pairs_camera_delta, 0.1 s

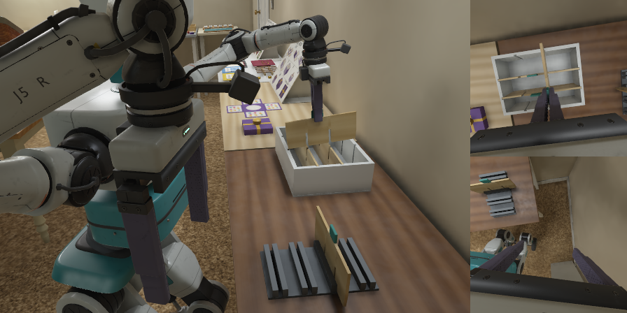R -65 108 428, 5 89 45, -23 45 -86, 128. L 251 -121 1086, 14 88 45, 6 44 -89, 5. Base. Camera 592, -5 -89 -45

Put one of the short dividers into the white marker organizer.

R: position x=+0 y=+0 z=+0 | L: position x=+2 y=+9 z=+4 grip=-5 | base forward=+0 left=+0 turn_left=+0.0
